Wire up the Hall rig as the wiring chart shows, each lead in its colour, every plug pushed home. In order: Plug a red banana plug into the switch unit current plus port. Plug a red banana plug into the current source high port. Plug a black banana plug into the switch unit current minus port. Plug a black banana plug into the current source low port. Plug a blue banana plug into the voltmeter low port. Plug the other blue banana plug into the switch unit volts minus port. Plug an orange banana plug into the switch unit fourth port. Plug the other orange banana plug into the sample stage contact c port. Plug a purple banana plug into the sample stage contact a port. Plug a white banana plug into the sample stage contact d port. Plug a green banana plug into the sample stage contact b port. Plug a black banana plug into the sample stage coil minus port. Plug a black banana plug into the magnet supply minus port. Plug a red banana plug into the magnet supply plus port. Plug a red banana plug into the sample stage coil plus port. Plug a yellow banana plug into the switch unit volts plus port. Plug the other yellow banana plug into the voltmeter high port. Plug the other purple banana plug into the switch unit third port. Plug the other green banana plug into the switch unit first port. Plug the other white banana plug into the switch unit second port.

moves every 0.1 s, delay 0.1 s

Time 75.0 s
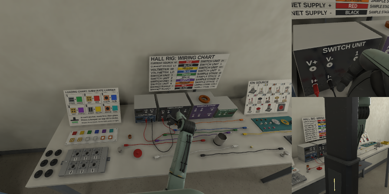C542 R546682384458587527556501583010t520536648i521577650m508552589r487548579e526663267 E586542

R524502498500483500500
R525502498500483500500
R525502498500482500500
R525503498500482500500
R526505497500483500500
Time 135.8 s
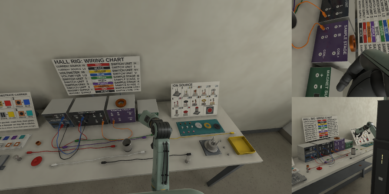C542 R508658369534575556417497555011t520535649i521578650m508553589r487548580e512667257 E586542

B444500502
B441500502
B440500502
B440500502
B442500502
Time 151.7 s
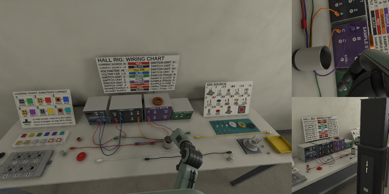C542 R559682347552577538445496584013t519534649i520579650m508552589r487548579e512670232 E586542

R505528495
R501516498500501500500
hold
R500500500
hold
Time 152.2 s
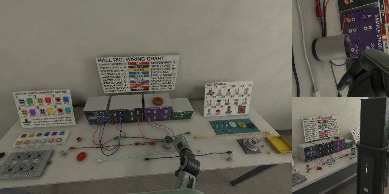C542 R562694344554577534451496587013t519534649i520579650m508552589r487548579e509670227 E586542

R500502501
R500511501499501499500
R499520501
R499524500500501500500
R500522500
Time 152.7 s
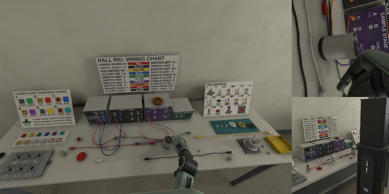C542 R562700344555577533452497588013t519534649i520579650m508552589r487548579e509670226 E586542

R500516500
R500510499
R499505499
hold
R500502500
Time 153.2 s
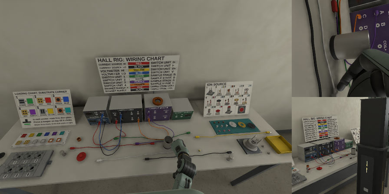C542 R562706344556576533453497588012t518534648i520579650m508552589r487548579e508670225 E586542

Rt502500500i500499500
Rt502501500i500498500
Rt502504500i501495500
hold
Rt502504500i501494500
Rt501504500i501494500
Ri501493499
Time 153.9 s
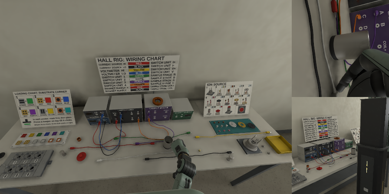C542 R562706344556576533452496588006t519538648i521575651m508552589r487548579e508670225 E586542

Rt501504500i501492499
Rt501504500i501492499
hold
Rt501505498i501492497m500500499
Rt501511496i502486495m500500497r500500497
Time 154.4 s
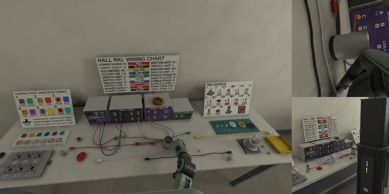C542 R562706345555576533452496588002t519541649i521571651m508552589r487548579e508670225 E586542

Rt502517494i503482493m500500496r500500496
R500501499m500500496
R499495498t503516495i503482494m500500496r500500497
R499486499i503483494m500500496r500500497
R500473502500498500500t504511497i502489496m500500496r500500497
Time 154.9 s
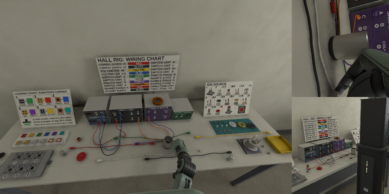C542 R562704344555577533452497588000t518542648i522568650m508552583r487548574e508670225 E586542

R501462505500495500500t503507498i501494498m500500496r500501497
R503455509500493500500t503508498i501493498m500500496r500501497
R504451513500491500500t503510497i501491497m500500497r500501497
R505449516499489500500t503512496i502489496m500501497r500501497
R504449518499487500500t503514496i502487496
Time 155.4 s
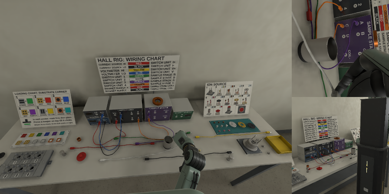C542 R563682349551576540442497581000t519541648i522569650m508553577r487550569e513670233 E586542

R501451520500486501500t503516495i502486495m500501499r500502499
R497453522500484501500t503517495i502484494
R492458523499482500500t504517495r499501499
R486465523499482500500
R480473523500482501500
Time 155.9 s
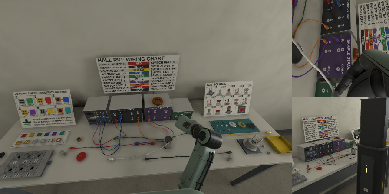C542 R560657360538576552421497561000t518542648i522568650m508554576r486552567e528666256 E586542

R476480522500481501500
R473487521500481501500
R471492520500481500500
R469499520500481500500
R468505520500482501500
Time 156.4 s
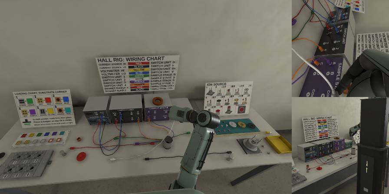C542 R543650373515577562404497526000t518542648i522568650m508554576r486552567e534658275 E586542

R467512519500482501500
R467519519500482501500
R470529518500483501500
R474538517501484500500
R480544515501486500500
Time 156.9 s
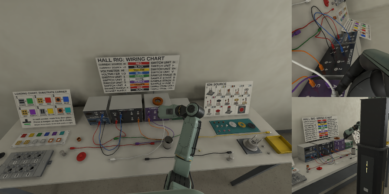C542 R526661383495577564400497496000t518542648i522568650m508554576r486552567e532655281 E586542

R485547514500489500500
R489550513500492500500
R492549513500495500500
R495543514500497500500t505517494
R497536513
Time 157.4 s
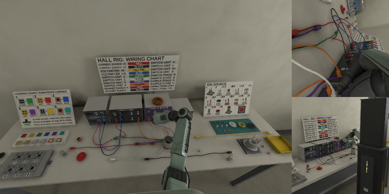C542 R519687391484577562402496479000t518542648i522568650m508554576r486552567e530653285 E586542

R499525510t503517494i503482493
R501515507501500499500
R501507503
R500502500500500500500t503515496i503485495
Rt503509498i502491497m500500499
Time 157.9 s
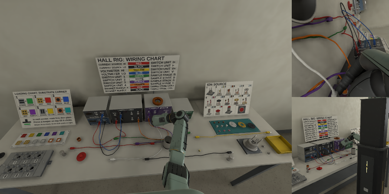C542 R518696395483577562402497478000t518542648i522568650m508554576r486552567e530650289 E586542

Rt502507498i501492498
Rt502508498
R501500500500501500500
R500500500500503500500t502509498
R499500500501505500500
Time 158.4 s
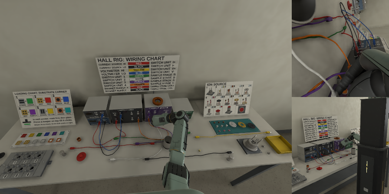C542 R518696395485577562402496480001t518541649i522568650m508554575r486552567e530651288 E586542

R499500500501506500500
R499499500501506500500
R499500500501506500500
R500501500500506500500
R500499500
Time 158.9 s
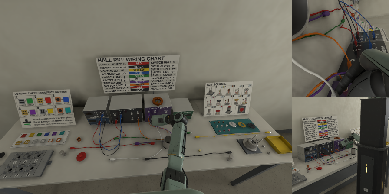C542 R518697395491576564401497490001t518541649i522568650m508554575r486552567e528654284 E586542

hold
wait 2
R500501501
R499501502
R499501504
R500500505
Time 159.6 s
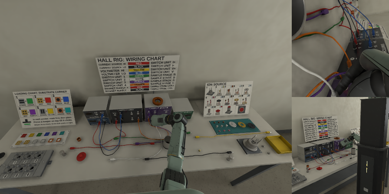C542 R518697396492576564400497492001t518541649i522568650m508554575r486552567e528654284 E586542

R500500505
R500499504
R500500503
R500500502t503510497i502490497m500500501
Rt503512497i502488496
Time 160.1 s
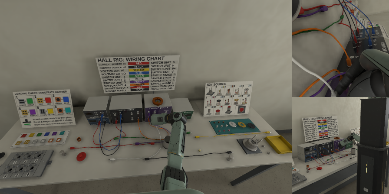C542 R518697398492576564400497492001t518541649i522568650m508554575r486552567e528653286 E586542

Rt503514496i502487495
R500500501500501500500t503519494i503482493r500500501
R499499501498502500500t505530488i505472487m500500501
R499498502495502500500t506538483i507464481
R499499503t506536485i506466483
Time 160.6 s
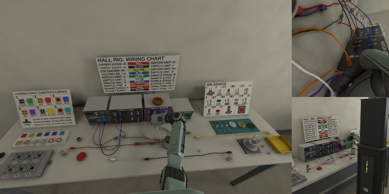C542 R518696398493577564400497493000t518542648i523567650m508554576r486552568e528653286 E586542

R499500505t506536484i507465482m500500499
R500500506t507539482i507464480
R500500506i507463480r500500499
R500501507
R500501508
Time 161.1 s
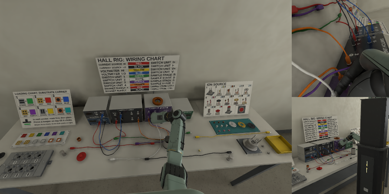C542 R518696400493579561400496494000t517542648i523567650m508554576r486552568e528651289 E586542

R500501509
R500501510
R500501510
R501501509
hold
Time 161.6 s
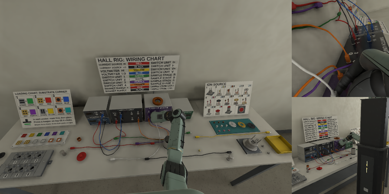C542 R518696402493579561400496494000t518543648i523567650m508554576r486552567e529650291 E586542

hold
R500501504t506537483i506463480
R500501500t505527489i504473487m500500503r501499503
R501500500500500500500t502508497i500494496m500499507r501497507
R501498500t502494500i498508500m500499507r500499509
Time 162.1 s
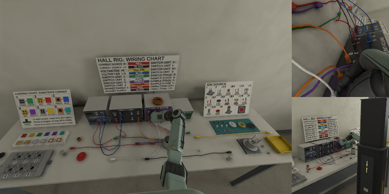C542 R518696401493579561400496494000t517542648i522567650m508553578r486551569e528650289 E586542

R501489496t502492500i498510500m499499510r500500508
R502478490500501500500t502492501i499509501r500499506
R505469483500502500500t500496501i499505500
R509465480500504500500i500501500m500501502
R517472481500508500500t500501500i500499500
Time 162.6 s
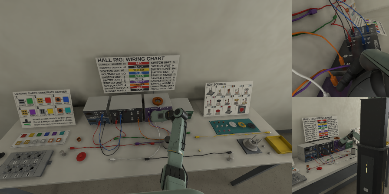C542 R519688397494579561400496496012t520534649i521578650m508552589r487548580e528653286 E586542

R524484484500512500500
R528494487500515501500
R531500490501517500500
R530502492501517500500
R529503492501518500500
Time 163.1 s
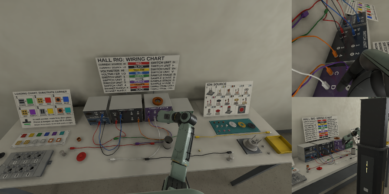C542 R533680389509579561402496519011t519535649i521577650m508553590r487548580e529658275 E586542

R528504493500518499500
R527503494500518499500
R527503494501518499500
R528503493501518499500
R528503493501518499500
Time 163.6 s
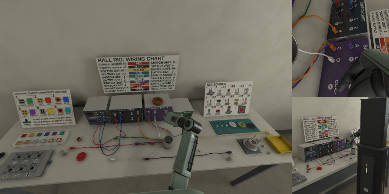C542 R549681385529578555414496551011t519535649i521577650m508553590r487548580e528662267 E586542

R528502494501518499500
R528502494500518499500
R529502494500518499500
R531503493501518499500
R531506493501517498500
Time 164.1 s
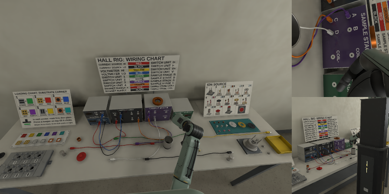C542 R568683380548578541439496579011t519535649i521577650m508553590r487548580e527664261 E586542

R529513494500515498500
R525519495500513499500
R515524496500509499500
R507524498500504499500
R502515499
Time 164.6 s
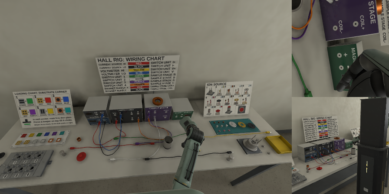C542 R581692377557577529459496591011t519535649i521577650m508553590r487548580e526665259 E586542

hold
R499500500500500500500
hold
R500502500
R500511501
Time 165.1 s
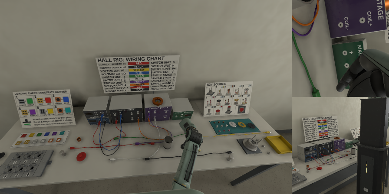C542 R581694377557576529459496591011t519535649i521577650m508553590r487548580e526665259 E586542

R499521501
R499524501
R500521500
R500516500
R500511500
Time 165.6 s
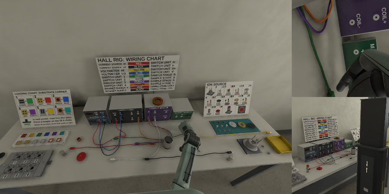C542 R581705377557577529459497591011t519535649i521577650m508553590r487548580e525665258 E586542

hold
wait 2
Rt501503500i500496500
Rt502505500i501495500
Ri501494500
Rt501505500i501493500
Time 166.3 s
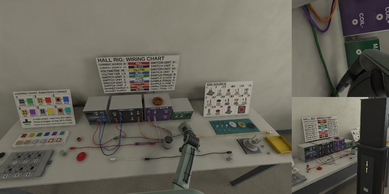C542 R581706378558576529459496591007t518538649i521575651m508553590r487548580e525666258 E586542

R500503499t501504500i501493499
Rt501504500i501492499
Rt500505500i501491499
Rt501506498i501491497m500500499r500500499
Rt502512496i503485495m500499496r500500497
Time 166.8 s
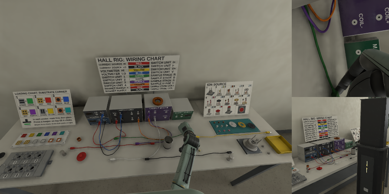C542 R581706378558576530459496591001t519542649i521571652m508553590r487548580e525666258 E586542

Rt503518493i504480492r500500496
R500499499m500500496r500500496
R499493498i503479492m500500496r500500497
R500481500499498500500m500500496r500500497
R503468504500497500500t503512496i502486495m500500496r500500497
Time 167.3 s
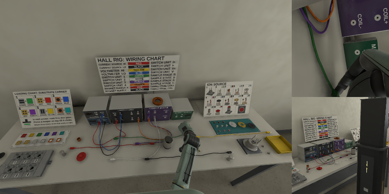C542 R580702377557576530458496591000t518543648i521569651m508552583r487548574e525666258 E586542

R508459507500496500500t503511497i502488496m500500496r500501497
R513454509499494500500t503513496i502486495m500500496r500501497
R516451512499491500500t503515496i503485495m500500497r500501497
R516451514500490501500t503517495i503483494m500501497
R516451514500489501500t503519494i503481493r500501498
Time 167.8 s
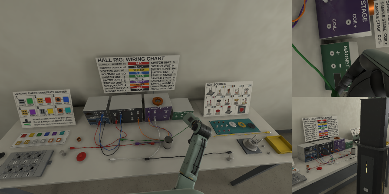C542 R586680382554576536447497585000t519543648i522569651m508553578r487550569e532662266 E586542

R514451515500486500500r500502499
R509455514500484500500m500501499r500502499
R502463512500483500500t504518494
R493473509500482500500
R485483506500482501500
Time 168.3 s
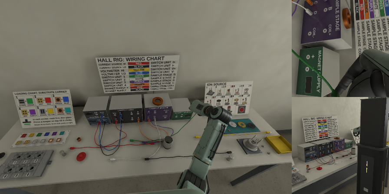C542 R589657390541576550426497567000t518543648i522569651m508554576r487552568e546651280 E586542

R477492503500482501500
R470499500500482500500
R465506499499482500500
R460511497499482501500
R456514496500482501500
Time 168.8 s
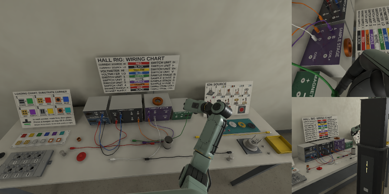C542 R573655391522576561407497538000t518543648i522569651m508554576r487552568e548647284 E586542

R453515496500483500500
R452515496500485500500
R451516496499486501500t504515495i502484494
R451515497499486501500t505517495i503482494
R451514498500487501500t504519494i503481493
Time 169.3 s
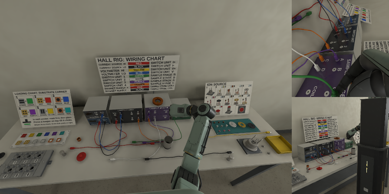C542 R546664389503577564400497509000t519543648i521569651m508554576r487552568e540651284 E586542

R451515500500489500500t504517494i503483494
R452517502500490500500t504519493i503482493
R459520506500492501500t504513496i502487496
R471521511500495501500t504511497i502489496
R483519513500497500500t504513496i502487496
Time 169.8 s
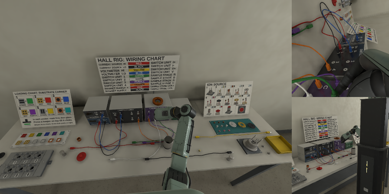C542 R521673391491576564401497491000t519543648i521569651m508554575r487552568e531653284 E586542

R493514511t503515495i502485495
R499508507t503517494i502483494
Rt503515495i502485495
R500500500t503513496i502487495
Rt503509498i501491497
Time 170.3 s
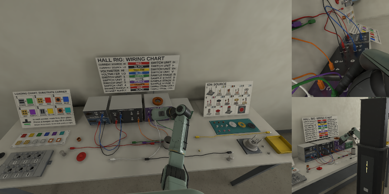C542 R518679395490576564401497489000t519543648i521569651m508554575r487552568e529652286 E586542

hold
R501500500
R501500501
R501499502
R501499502
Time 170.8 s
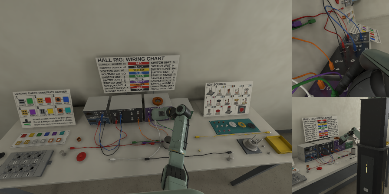C542 R518679396490576564401497489001t520542649i521569651m508554575r487552568e529652286 E586542

R501500503
R500500504
R500499505
R500500505
R499500503
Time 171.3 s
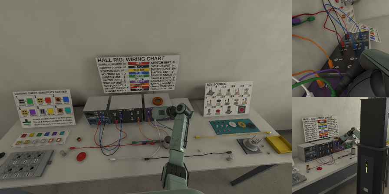C542 R518679398490576564401497489001t520542649i521569651m508554575r487552568e529651288 E586542

hold
R500500501
hold
hold
Rt502512496i502490497
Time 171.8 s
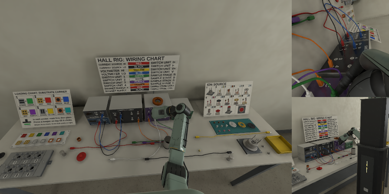C542 R518679398490576564401497489001t520542649i521569651m508554575r487552568e529650289 E586542

R500500502499500500500t502519493i503482494m500499501r500499501
R500499504498500500500t503529488i505473488m500499502
R500499506498501500500i505472488m500500501
R500500507t504530487i506468485r500501499
R500501506t505534485i506465483m500500499
